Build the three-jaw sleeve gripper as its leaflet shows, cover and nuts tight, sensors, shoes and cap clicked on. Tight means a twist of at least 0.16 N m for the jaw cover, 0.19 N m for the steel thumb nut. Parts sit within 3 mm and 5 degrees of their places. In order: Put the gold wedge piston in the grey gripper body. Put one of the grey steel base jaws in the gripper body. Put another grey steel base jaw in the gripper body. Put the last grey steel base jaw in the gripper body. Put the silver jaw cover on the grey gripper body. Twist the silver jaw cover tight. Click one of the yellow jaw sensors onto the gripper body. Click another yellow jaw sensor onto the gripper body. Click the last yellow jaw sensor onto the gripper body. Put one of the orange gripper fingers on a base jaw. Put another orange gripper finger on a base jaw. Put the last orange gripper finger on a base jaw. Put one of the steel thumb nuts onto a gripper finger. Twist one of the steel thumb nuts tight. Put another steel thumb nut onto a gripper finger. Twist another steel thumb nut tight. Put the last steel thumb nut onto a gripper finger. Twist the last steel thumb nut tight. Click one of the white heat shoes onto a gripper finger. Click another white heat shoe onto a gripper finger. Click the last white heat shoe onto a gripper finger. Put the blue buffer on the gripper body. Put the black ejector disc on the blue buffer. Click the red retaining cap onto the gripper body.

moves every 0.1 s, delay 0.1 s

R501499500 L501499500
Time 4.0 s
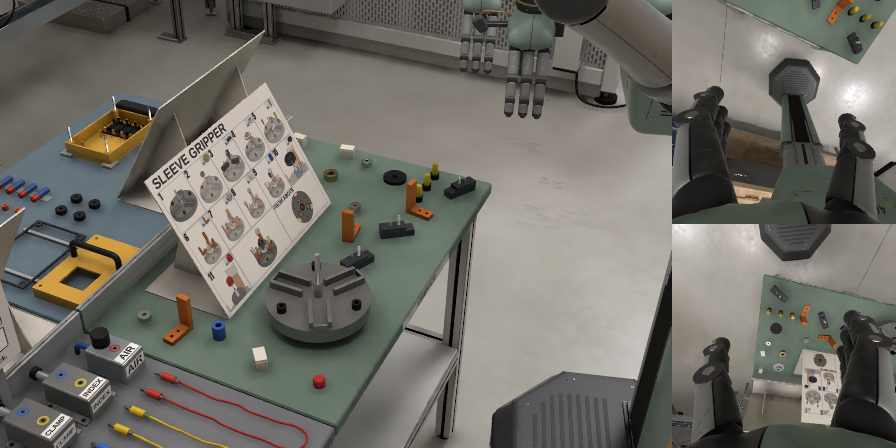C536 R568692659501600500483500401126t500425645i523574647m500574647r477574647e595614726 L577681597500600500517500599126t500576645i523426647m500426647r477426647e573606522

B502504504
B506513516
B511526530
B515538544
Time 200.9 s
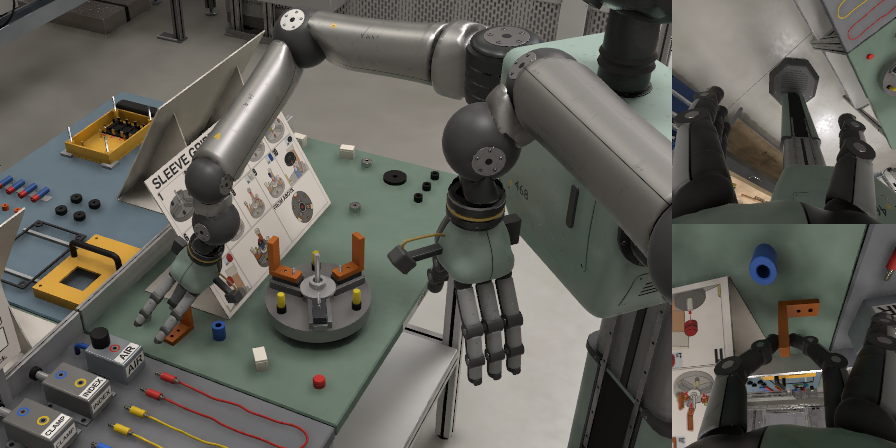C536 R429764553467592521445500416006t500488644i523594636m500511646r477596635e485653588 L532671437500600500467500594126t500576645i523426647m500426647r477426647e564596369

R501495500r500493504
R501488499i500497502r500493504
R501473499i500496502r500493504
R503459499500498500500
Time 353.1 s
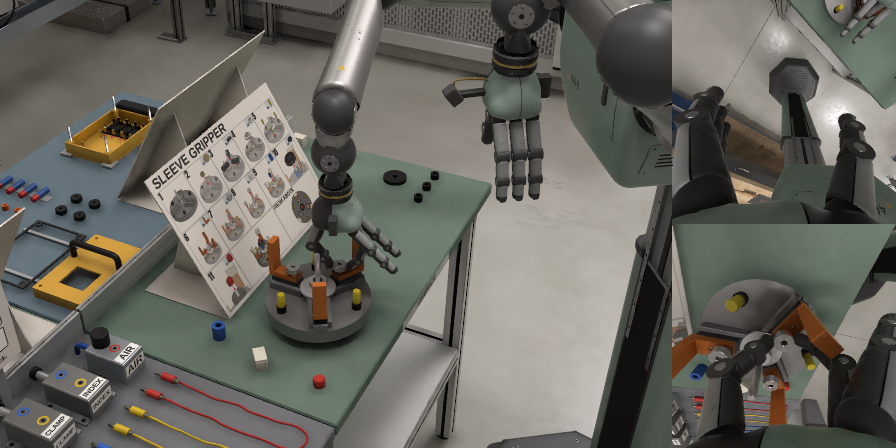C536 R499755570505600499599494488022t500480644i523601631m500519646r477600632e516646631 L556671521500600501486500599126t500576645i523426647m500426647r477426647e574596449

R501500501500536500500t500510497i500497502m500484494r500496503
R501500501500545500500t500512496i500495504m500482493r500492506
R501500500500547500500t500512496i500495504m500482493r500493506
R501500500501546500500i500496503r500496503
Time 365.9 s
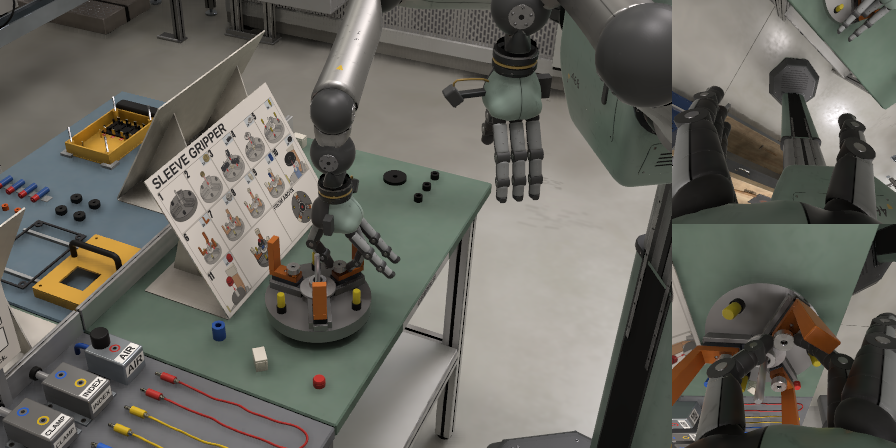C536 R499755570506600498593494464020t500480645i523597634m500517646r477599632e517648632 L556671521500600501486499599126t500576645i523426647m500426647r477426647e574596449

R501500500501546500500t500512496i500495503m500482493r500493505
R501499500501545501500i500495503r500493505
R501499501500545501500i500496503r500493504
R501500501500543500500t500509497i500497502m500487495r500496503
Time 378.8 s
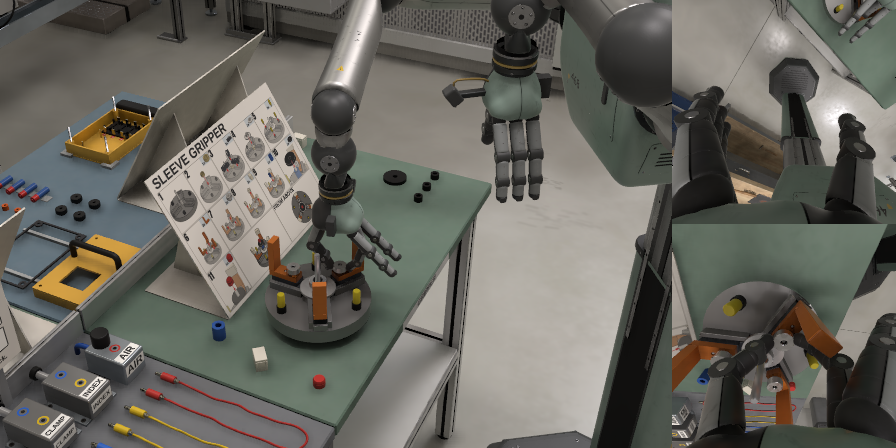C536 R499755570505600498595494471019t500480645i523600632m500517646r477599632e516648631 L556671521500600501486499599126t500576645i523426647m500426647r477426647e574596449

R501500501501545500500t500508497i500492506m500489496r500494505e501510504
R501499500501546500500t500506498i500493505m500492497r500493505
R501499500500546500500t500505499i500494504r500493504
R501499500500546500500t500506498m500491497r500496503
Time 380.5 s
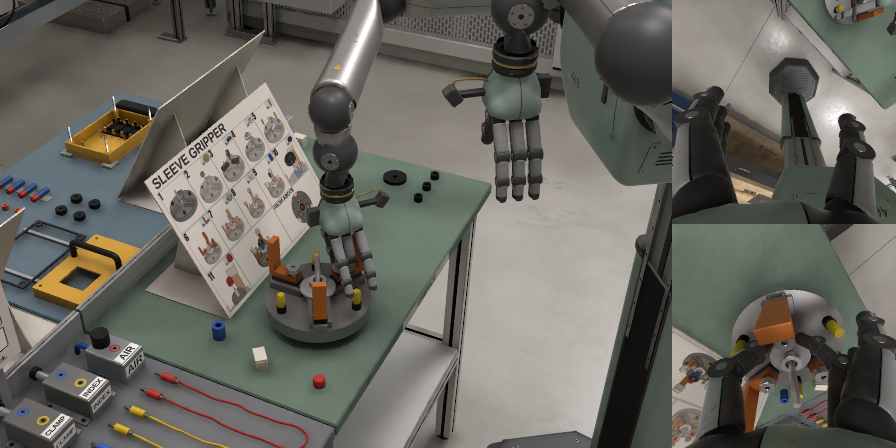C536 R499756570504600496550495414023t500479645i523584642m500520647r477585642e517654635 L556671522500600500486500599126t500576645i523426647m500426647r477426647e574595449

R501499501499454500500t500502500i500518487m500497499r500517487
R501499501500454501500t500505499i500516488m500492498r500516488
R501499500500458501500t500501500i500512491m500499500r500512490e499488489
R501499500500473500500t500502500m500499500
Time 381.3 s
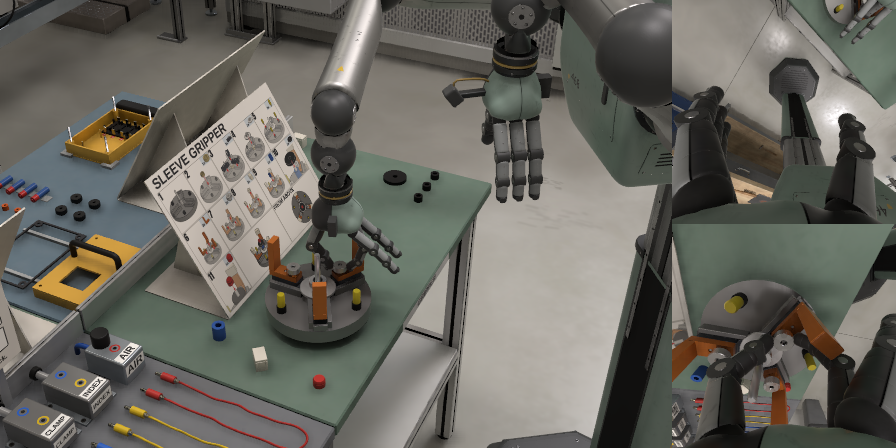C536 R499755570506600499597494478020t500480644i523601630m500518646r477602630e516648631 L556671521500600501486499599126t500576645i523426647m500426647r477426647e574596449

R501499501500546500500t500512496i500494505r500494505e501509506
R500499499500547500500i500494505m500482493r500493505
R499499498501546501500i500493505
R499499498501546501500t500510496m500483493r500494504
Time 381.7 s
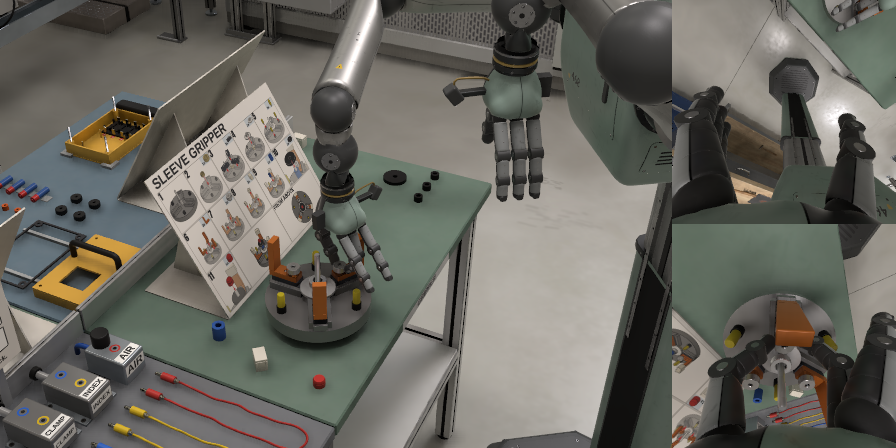C536 R500756570505600496562494422018t500481644i523595636m500517646r477594636e517652635 L556671522500600500486500599126t500576645i523426647m500426647r477426647e574595449

R498499499500543501500m500483494r500493504
R498499499500527500500t500509497i500496502m500484494
R498499500500510500500i500496502m500485494r500495503
Ri500496502m500485495r500495502
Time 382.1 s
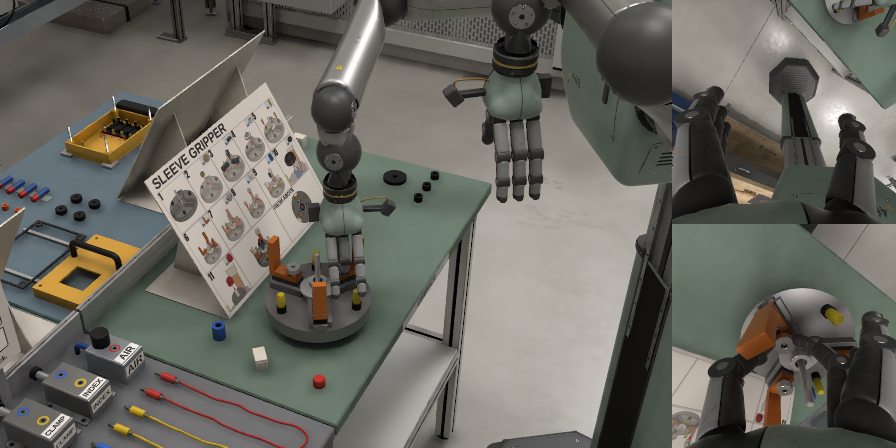C536 R500755570503600496510496401017t500482644i523588640m500516646r477586642e518657637 L556671521500600501486499599126t500576645i523426647m500426647r477426647e574596449

Rt500508497i500495503m500486495r500496502
Rt500506498i500497502m500489497r500498501
Rt500502499i500501500m500496499r500502499
R497499500500498501500t500499500i500503498m500500499r500503499
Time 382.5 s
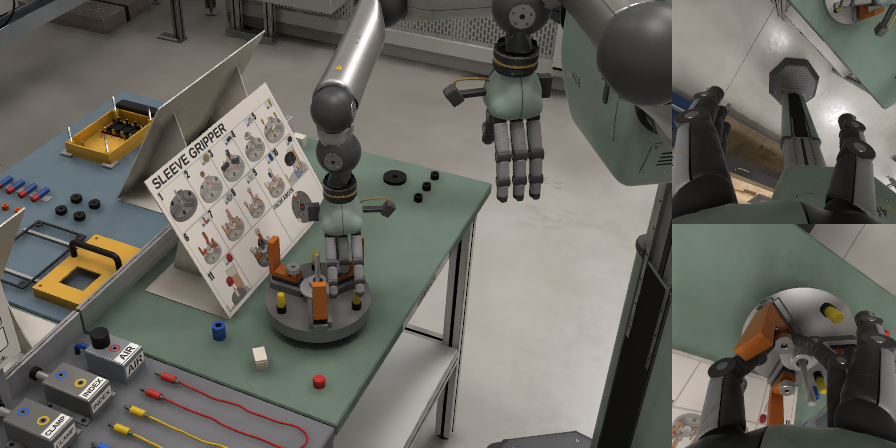C536 R500755570503600496508496400017t500481644i523583643m500517646r477581644e518657637 L556671521500600501486499599126t500576645i523426647m500426647r477426647e574596449

R497499500499483501500m500501500
R499499501499467501500i500501499e497490494
R500499501500459501500t500499500m500500499
R501499500500457500500t500497500m500501500
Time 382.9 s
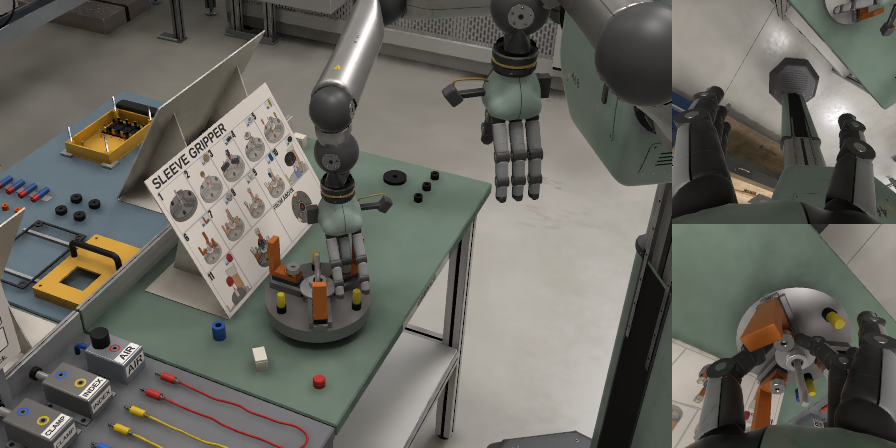C536 R499756570503600496525495403022t500479644i523585642m500519646r477584643e518655636 L556671521500600501486500599126t500576645i523426647m500426647r477426647e574596449

R502499500499458500500t500493500i500506496m500506500r500506496
R501498501499458500500i500511493m500507500r500510494
R501499501500457500500i500513491m500505500r500514490
R500499501500461500500i500510492e498488489
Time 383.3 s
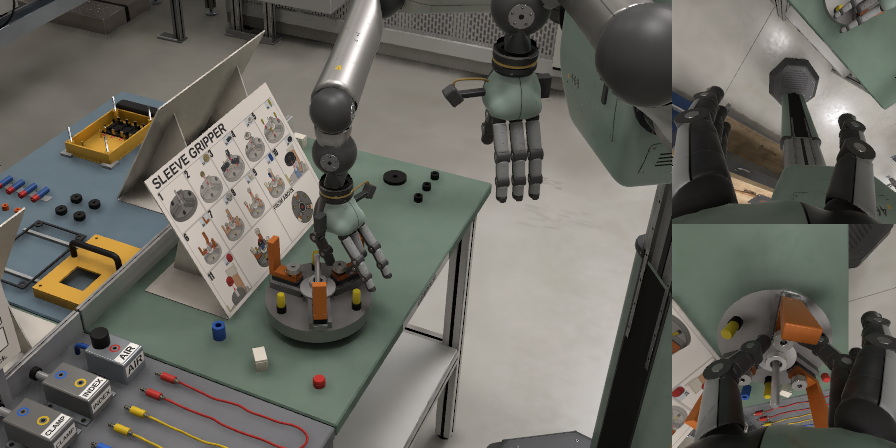C536 R499755570505600497583494444031t500475645i523591638m500524646r477589640e517651634 L556671521500600501486499599126t500576645i523426647m500426647r477426647e574596449

R500499500499476500500i500505495r500508493
R501499501500492500500i500504496r500505495
R502499501500499500500i500507494r500504497
hold
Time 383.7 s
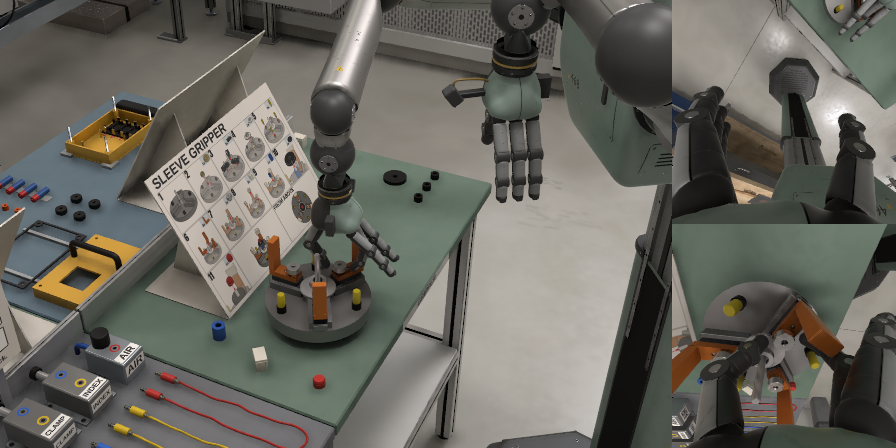C536 R499755570506600499597494478035t500473644i523597634m500526646r477600631e516647631 L556671521500600501486499599126t500576645i523426647m500426647r477426647e574596449

Ri500504496
R501500500
hold
hold
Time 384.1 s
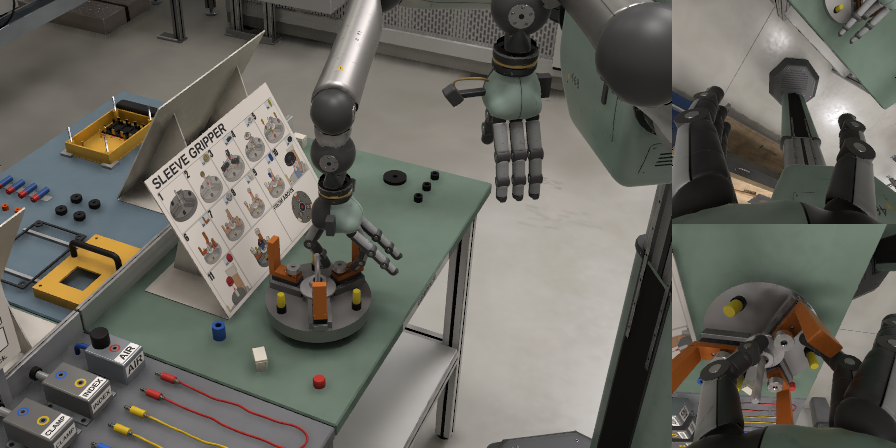C536 R499755570506600498597494478035t500472644i523602630m500526646r477603629e516647631 L556671522500600500486500599126t500576645i523426647m500426647r477426647e574596449

hold
R501499500500501502500t500503500i500501500m500498500
R501499500501502504500t500506500m500494500
R501499500501502503500t500509500m500491500
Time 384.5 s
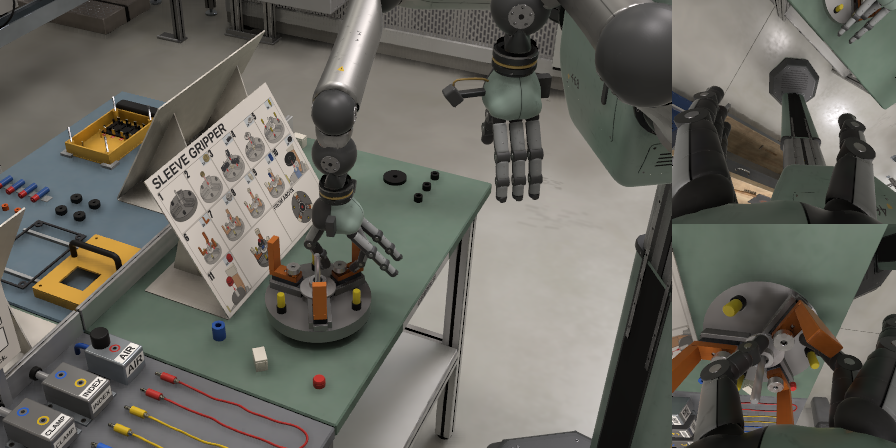C536 R499756570504600499597496477033t500474644i523603629m500525646r477602629e516647631 L556671521500600501486499599126t500576645i523426647m500426647r477426647e574596449

R502500500500502501500t500502500i500499501m500496500
R501500500500506501500t500513496i500496503m500481493r500498502
R501499500500511500500t500499500i500499500m500499500r500500499
R501499501500513500500t500505499m500493498
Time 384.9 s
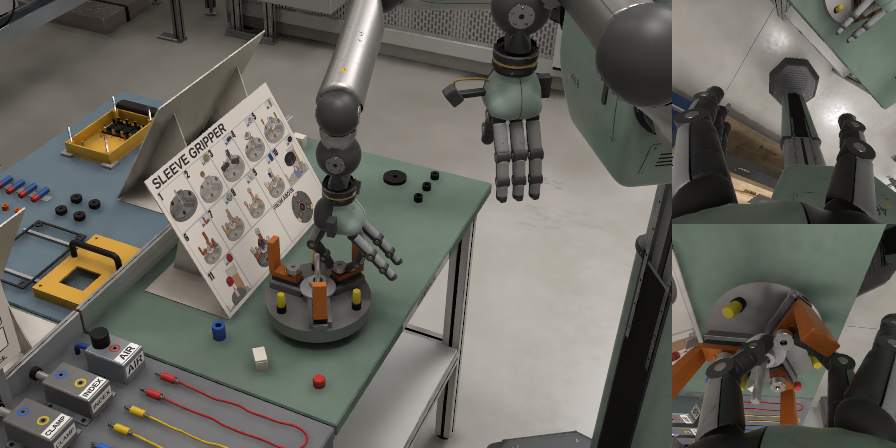C536 R499756569502600499595498470019t500480644i523600631m500517645r477602630e516648631 L556671521500600501486499599126t500576645i523426647m500426647r477426647e574596449

R501499501500513500500t500516494i500497502m500476489r500498502
R501499500500514500500t500528487m500460476r500496503
R501499500500514500500t500530484i500495504m500458472r500495504
R501499501500509500500t500530484i500494504m500457472r500493505
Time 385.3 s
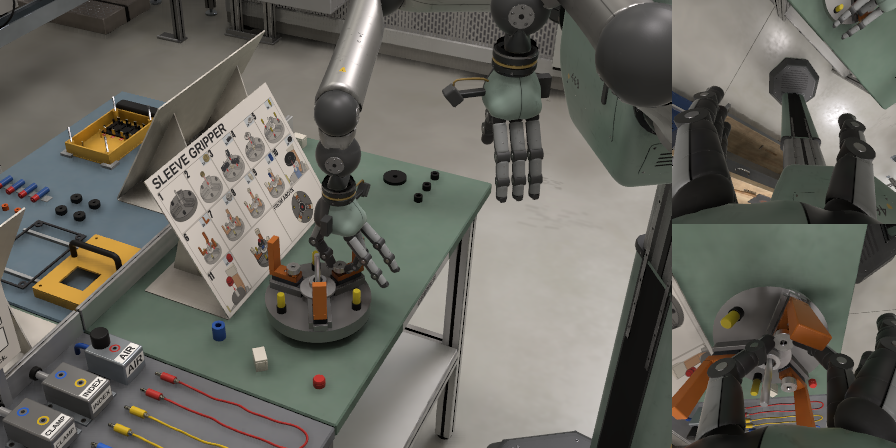C536 R499756569502600499587498451017t500481644i523598632m500516645r477597634e517649632 L556671521500600501486499599126t500576645i523426647m500426647r477426647e574596449

Ri500493505r500493505
Ri500494504r500493504
Ri500495503r500493504
R501499500500502501500i500495503r500494504
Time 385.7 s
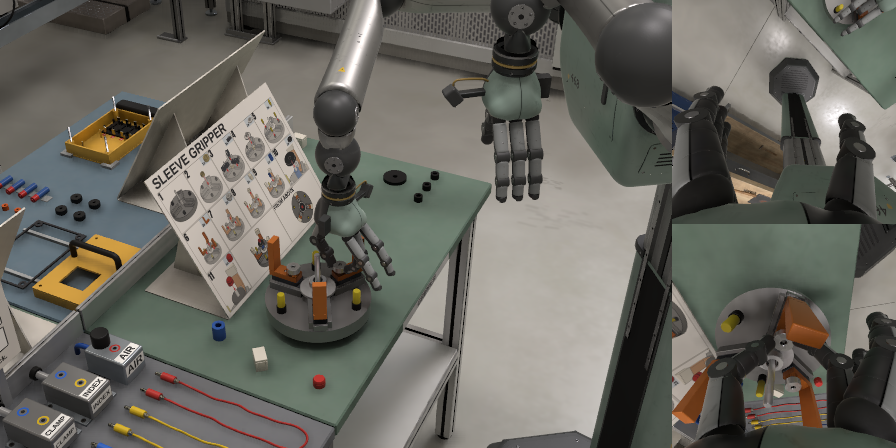C536 R499756569502600499585498447017t500481644i523591637m500516645r477589640e517650632 L556671521500600501486499599126t500576645i523426647m500426647r477426647e574596449

R501499500500508501500i500495503r500493504
R501499500500512500500
R501499500500509500500i500496502r500498501
R501499500500504500500i500496502r500498501
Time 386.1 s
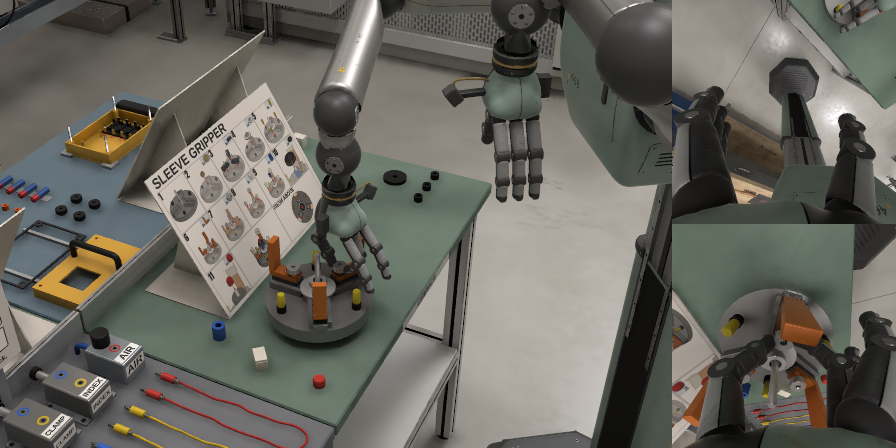C536 R499756569502600499579498438017t500481644i523586640m500516645r477581644e517651633 L556671522500600500486500599126t500576645i523426647m500426647r477426647e574596449

hold
hold
R501499501500507500500i500498502
R501499500500513500500
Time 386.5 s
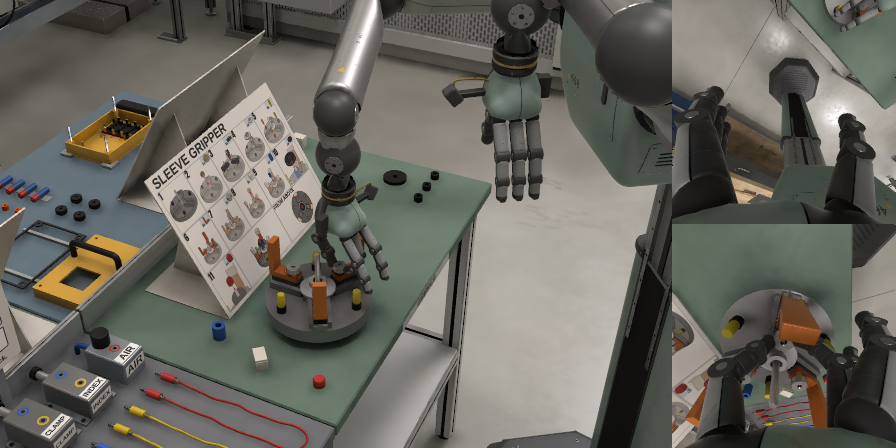C536 R499756569502600499577498436017t500481644i523583642m500516645r477580644e517651633 L556671521500600501486500599126t500576645i523426647m500426647r477426647e574596449

R501499500500510500500i500497502r500499500
Ri500495503
hold
Rr500498501
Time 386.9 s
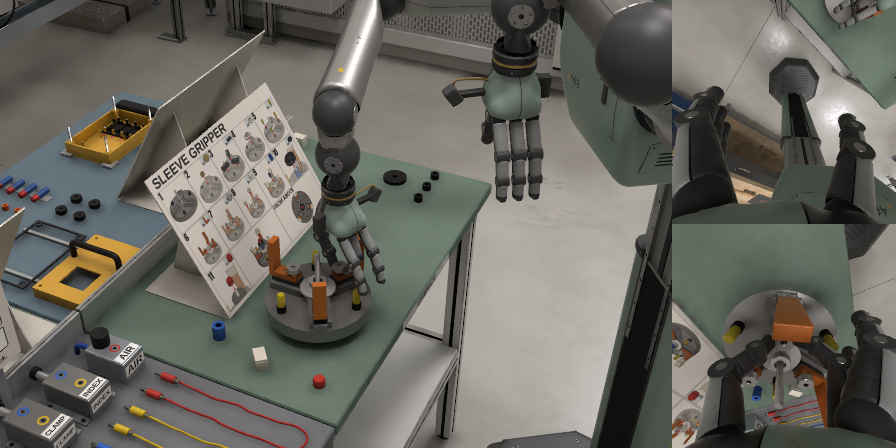C536 R499756569502600499570498429017t500481644i523579644m500516645r477579645e517652633 L556671522500600500486500599126t500576645i523426647m500426647r477426647e574596449

R501499500501502501500
R501499500501508501500
R501499500500513500500
R501499501500510500500
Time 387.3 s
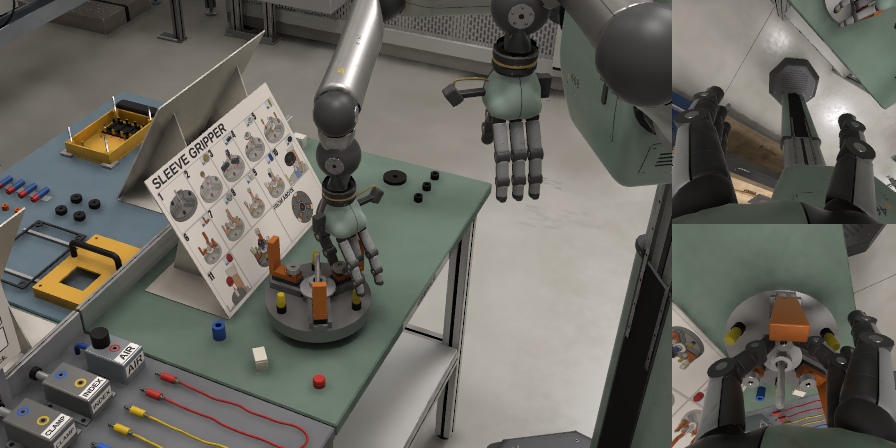C536 R499756569502600500565499424017t500481644i523577646m500516645r477578645e517652633 L556671521500600501486500599126t500576645i523426647m500426647r477426647e574596449

hold
hold
R501499500500502500500t500523489m500466481
Rt500508497m500487495
Rt500499500m500500501
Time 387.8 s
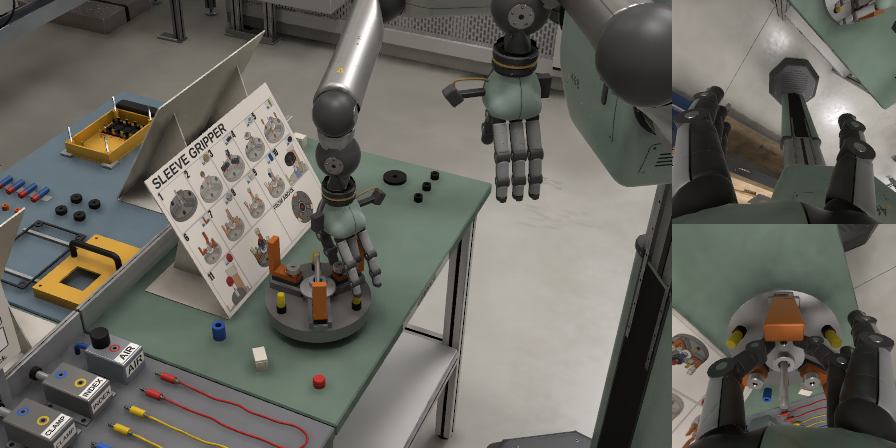C536 R499756569502600500561498421017t500481644i523577646m500516645r477577646e517653633 L556671521500600501486499599126t500576645i523426647m500426647r477426647e574596449

R501498500m500501500
hold
R501498501500500500500t500500499m500500499
Rt500498499m500502499
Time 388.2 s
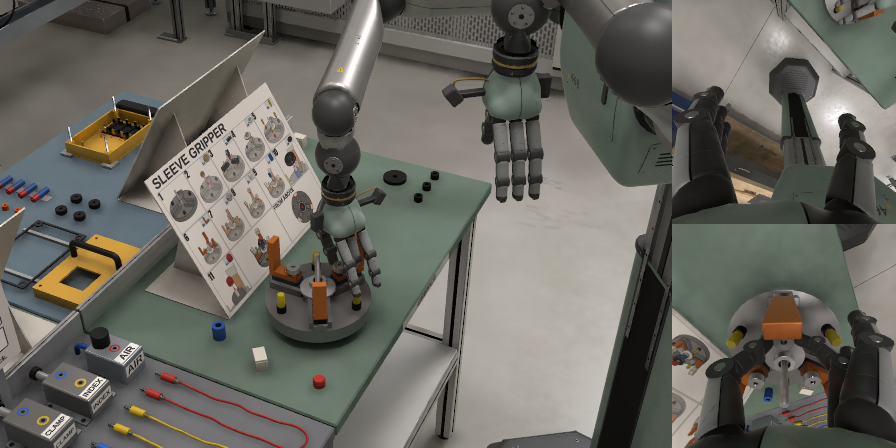C536 R499755569502600500560498420022t500479644i523577646m500519646r477577646e517653633 L556671521500600501486500599126t500576645i523426647m500426647r477426647e574596449

Rt500495500i500508496m500505500r500508496
Rt500493501i500514492m500507501r500514492
Rt500496501i500514492m500505501r500514492
R501497500i500513491m500502501r500513491
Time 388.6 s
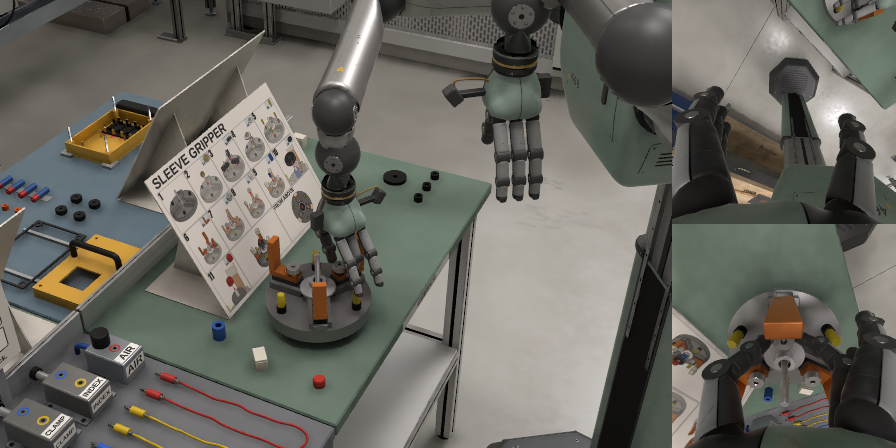C536 R499755569502600500560498420032t500474644i523586641m500524646r477586641e517653633 L556671521500600501486499599126t500576645i523426647m500426647r477426647e574596449

R501487501i500512491r500512491e500489501
R501474502i500510492r500510492e500480503
R501462508500502500500e501469509
R502457517500504500500e504460515
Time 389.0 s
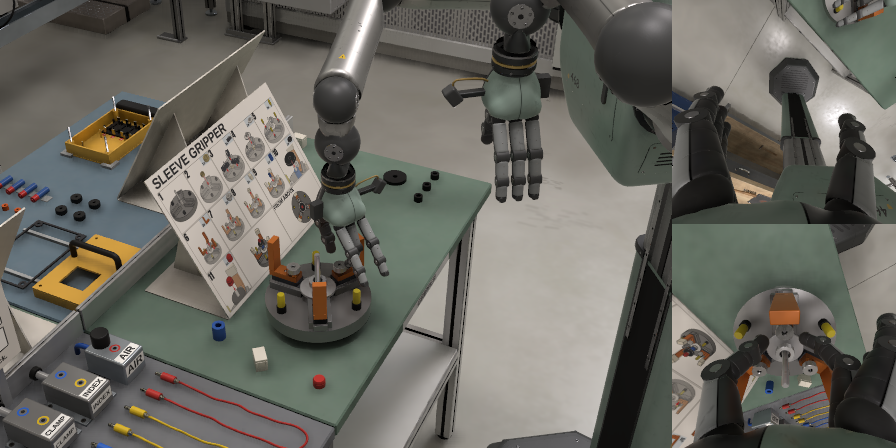C536 R499748570502600499560498420034t500473645i523600631m500525647r477600631e517648634 L556671521500600501486499599126t500576645i523426647m500426647r477426647e574596449

R502461531500506500500i500502499r500502499e509461527
R502471542500508500500e512475535
R502486552500510499500e516490545
R501496560500511499500
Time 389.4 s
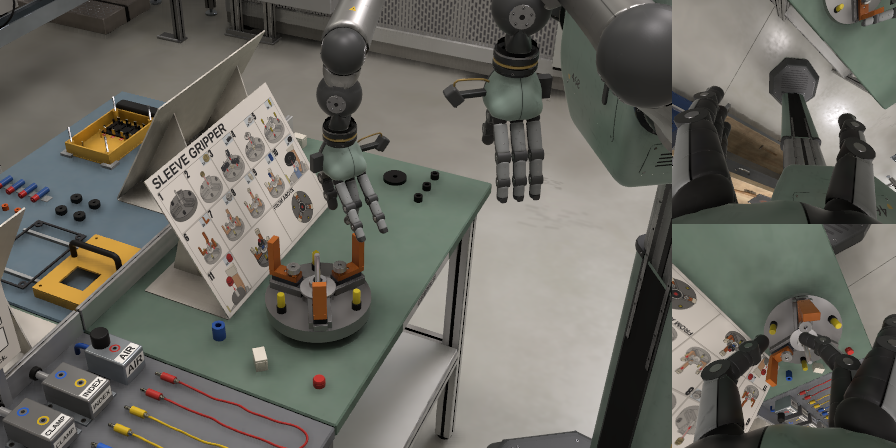C536 R500733584501600499552499414034t500473645i523603629m500525647r477603629e520633646 L556671521500600501486499599126t500576645i523426647m500426647r477426647e574596449

R502505562500511500500
R503509560500511500500
R505512559501511500500
R505513558501511500500e527508538
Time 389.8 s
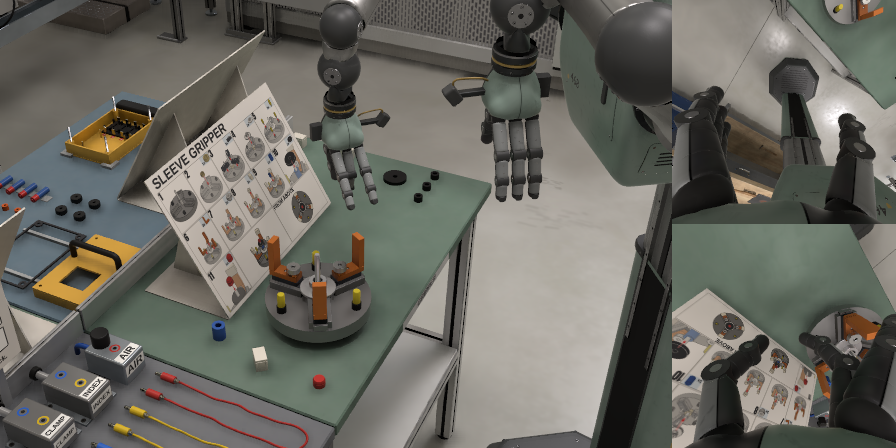C536 R500736611502600498536498407034t500473645i523603629m500525647r477603629e531635668 L556671522500600500486500599126t500576645i523426647m500426647r477426647e574596449

R505514558500512500500e529507535
R504514558500512500500e530511532
R504514558500511500500
R504512558501511500500
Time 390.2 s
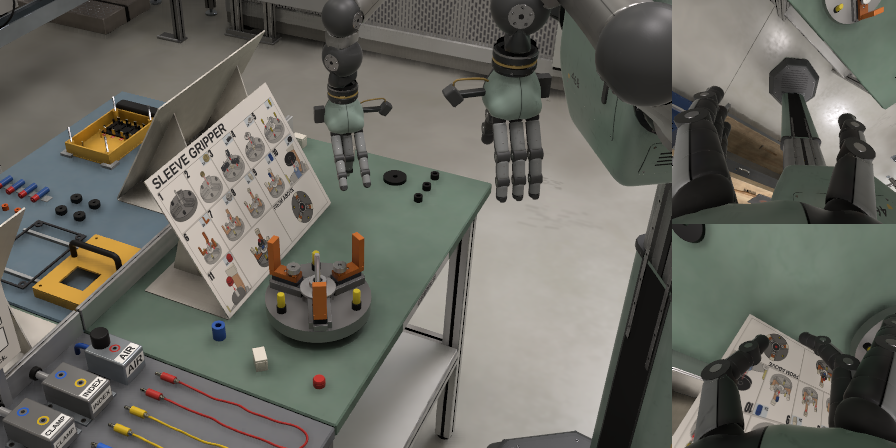C536 R501742636502600498519498402034t500473645i523603629m500525647r477603629e544639684 L556671522500600500486500599126t500576645i523426647m500426647r477426647e574596449

R504512558501511501500
R505513558500511501500
R505513557500511500500
R504513558501511500500
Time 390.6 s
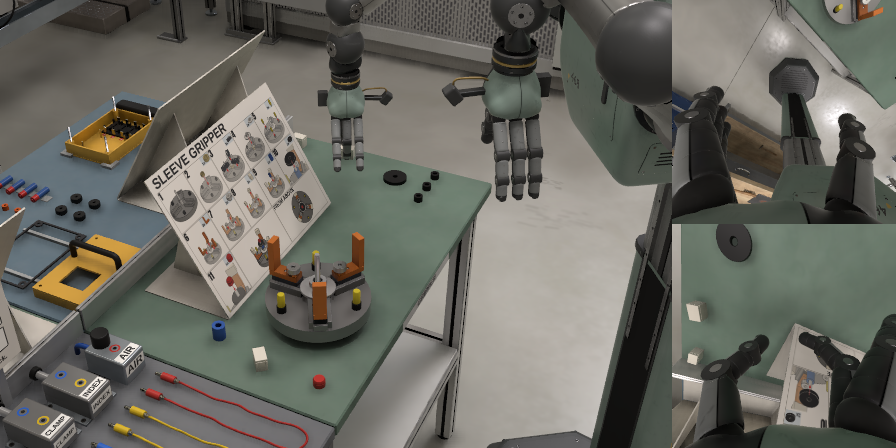C536 R503748662501600498503498400034t500473645i523603629m500525647r477603629e558644695 L556671522500600500486500599126t500576645i523426647m500426647r477426647e574596449

R503513557501511500500
R503514556500511500500e510503506
R502518555500511500500e503504501
R501520551501510501500e499510500
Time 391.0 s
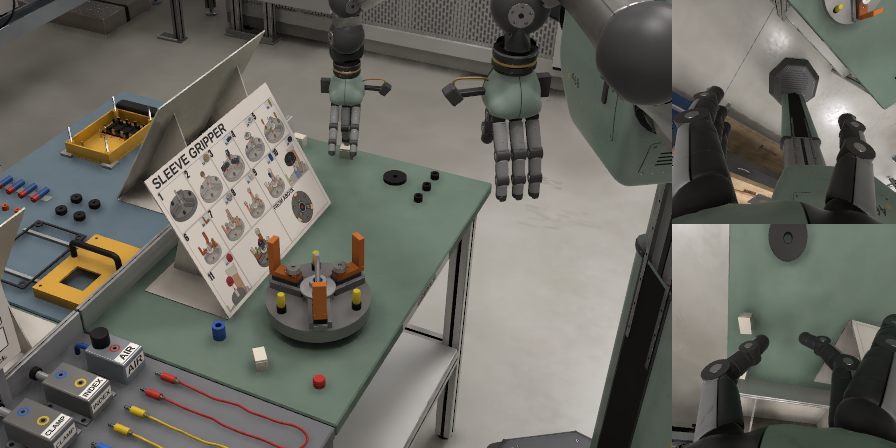C536 R503755687501600497485497401034t500473645i523603629m500525647r477603629e566647699 L556671522500600500486500599126t500576645i523426647m500426647r477426647e574596449

R502521538501507501500
R502520524501505500500
R501514510
R501508502
